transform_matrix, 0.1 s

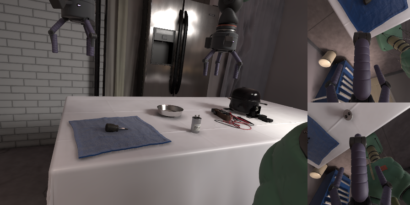R 488 -20 258, 0 0 -100, -4 -100 0, 102. L 532 442 290, 0 0 -100, 0 -100 0, 102. Camera -34 449 295, 89 -39 -22, -38 -92 9
right matrix: 0.999 -0.040 -0.002 0.488 -0.040 -0.999 -0.002 -0.020 -0.002 0.002 -1.000 0.258; gripper: 0.102
left matrix: 1.000 0.000 -0.003 0.532 0.000 -1.000 -0.003 0.442 -0.003 0.003 -1.000 0.290; gripper: 0.102

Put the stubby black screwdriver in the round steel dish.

right matrix: 0.979 -0.202 -0.003 0.461 -0.202 -0.979 -0.003 -0.036 -0.002 0.003 -1.000 0.259
left matrix: 1.000 -0.009 -0.003 0.554 -0.009 -1.000 -0.004 0.420 -0.003 0.004 -1.000 0.255; gripper: 0.097
